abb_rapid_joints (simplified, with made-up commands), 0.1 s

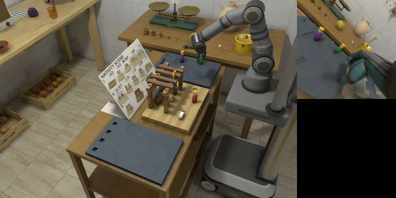R joints -11 14 -8 120 -41 59 123, 404 -80 151, 0 1 -100, -8 -100 -1, 44, tips 12 11 105, 18 67 105, 3 68 105. Torso joints 525. Base. Camera 38 1237 1052, 37 -65 -67, -89 -46 -5
MoveAbsJ [-11.5,13.9,-8.0,120.4,-40.7,59.4,123.5], v10, fine, tool0;
g_MoveTo 44.1;
Set_thumb [12.5,10.9,104.9];
Set_index [17.9,67.2,105.2];
Set_middle [3.3,68.0,105.5];
Set_torso [525.3];
Set_base [0.0,0.0,0.0];

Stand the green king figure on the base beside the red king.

MoveAbsJ [-4.8,19.4,-12.5,113.5,-40.2,57.2,118.3], v300, fine, tool0;
g_MoveTo 44.4;
Set_thumb [12.6,11.4,104.9];
Set_index [17.9,67.4,105.3];
Set_middle [3.3,68.1,105.4];
Set_base [0.0,-0.1,0.0];
